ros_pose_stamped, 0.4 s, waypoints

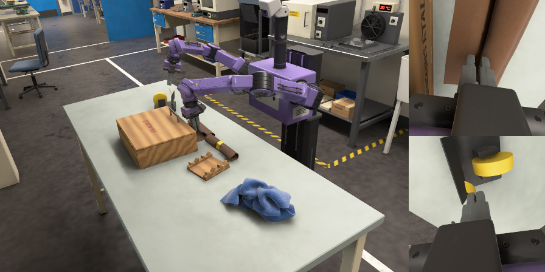R 499 -407 1027, 26 -11 -96, 88 -38 28, 1. L 536 -20 916, -12 0 -99, -99 -3 12, 9. Base. Camera 1118 1264 1644, -38 -79 -48, -88 47 -8
right_pose: {position: {x: 0.4987, y: -0.4070, z: 1.0271}, orientation: {x: 0.826, y: 0.545, z: 0.079, w: 0.119}}
right_gripper: {position: 0.0015}
left_pose: {position: {x: 0.5360, y: -0.0199, z: 0.9164}, orientation: {x: 0.716, y: -0.696, z: -0.044, w: 0.041}}
left_gripper: {position: 0.0088}
base: {forward: 0.0000, left: 0.0000, turn_left: 0.000}

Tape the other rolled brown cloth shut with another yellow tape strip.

right_pose: {position: {x: 0.4994, y: -0.4075, z: 1.0381}, orientation: {x: 0.822, y: 0.542, z: 0.096, w: 0.144}}
right_gripper: {position: 0.0000}
left_pose: {position: {x: 0.5360, y: -0.0203, z: 0.9164}, orientation: {x: 0.716, y: -0.696, z: -0.048, w: 0.043}}
left_gripper: {position: 0.0090}
base: {forward: 0.0001, left: 0.0000, turn_left: 0.000}
